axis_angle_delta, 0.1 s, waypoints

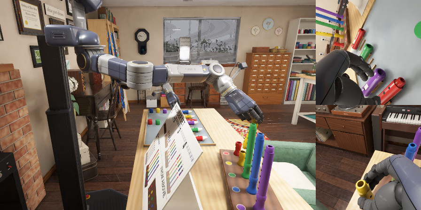R 679 -568 236, 65 -3 -76, -16 -98 -10, 17, tips 15 29 124, 23 60 125, 7 61 125, -10 43 56, -22 42 51. L 578 11 79, 41 -17 -89, 28 96 -6, 36, tips 15 -21 125, 24 -72 126, 7 -72 125, -10 -40 66, -22 -39 59. Base. Camera 128 -1125 496, 26 92 -29, 96 -27 -1

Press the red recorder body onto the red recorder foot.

right position: 0.0 0.0 -0.1; rotation: 0.89 0.14 0.43 0.5; gripper: 0.3; thumb: 0.2 2.4 -0.9; index: -0.2 -1.3 -0.5; middle: -0.1 -1.2 -0.5; ring: 0.0 0.0 0.0; little: 0.1 -0.1 0.1
left position: 0.1 0.3 -1.3; rotation: 0.00 0.82 0.58 1.9; gripper: 3.6; thumb: 0.0 0.0 0.0; index: 0.0 0.0 0.0; middle: 0.0 0.0 0.0; ring: 0.0 0.0 0.0; little: 0.0 0.0 0.0
base: 0.0 0.0 -0.1
